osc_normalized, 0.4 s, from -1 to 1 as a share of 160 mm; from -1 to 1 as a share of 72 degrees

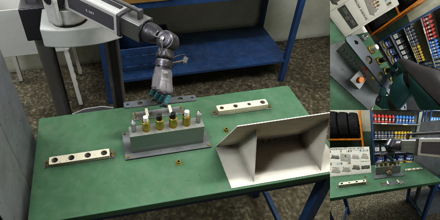R 577 296 158, 0 -36 -93, 100 -2 0, 8, tips 17 27 104, 17 68 105, 7 33 70, -8 29 65, -17 31 57. Base. Camera 1531 130 1014, -72 14 -68, 21 98 -1

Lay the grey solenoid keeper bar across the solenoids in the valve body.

[0.349, 0.048, 0.034, 0.000, 0.000, 0.000, 1.00, 0.000, 0.000, 0.000, 0.000, 0.000, 0.000, 0.000, 0.000, 0.000, 0.000, 0.000, 0.000, 0.000, 0.000, 0.000, 0.000, 0.000, 0.000]
